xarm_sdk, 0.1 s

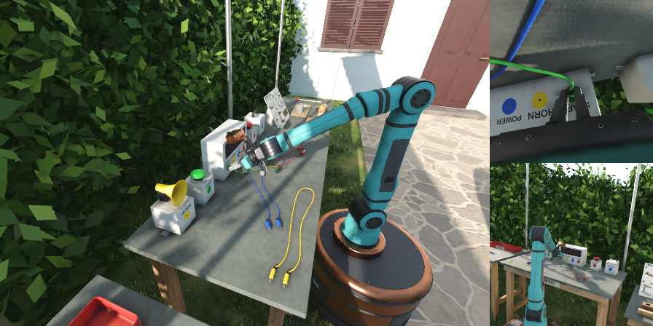R 702 236 57, 80 5 -60, -6 100 0, 14. Camera 290 1038 618, 34 -79 -51, -91 -41 1
arm.set_servo_cartesian([702.5, 236.4, 57.1, -179.8, 53.0, -176.2])
arm.set_gripper_position(105)

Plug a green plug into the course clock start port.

arm.set_servo_cartesian([702.9, 235.8, 57.7, -180.4, 53.3, -176.6])
arm.set_gripper_position(245)
